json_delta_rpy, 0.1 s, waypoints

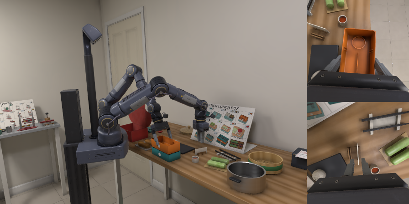R 613 -234 94, 0 0 -100, 14 -99 0, 22. L 392 -179 95, 15 -41 -90, -94 -35 0, 96. Base. Camera 51 -1419 559, 22 96 -16, 97 -23 -5

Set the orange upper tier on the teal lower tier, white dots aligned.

{"right": {"position": {"x": 0.1, "y": 0.0, "z": 0.1}}, "left": {"position": {"x": -0.2, "y": 1.0, "z": -10.3}, "grip": 0.85}, "base": {"forward": 0.1, "left": 0.1, "turn_left": 0.0}}
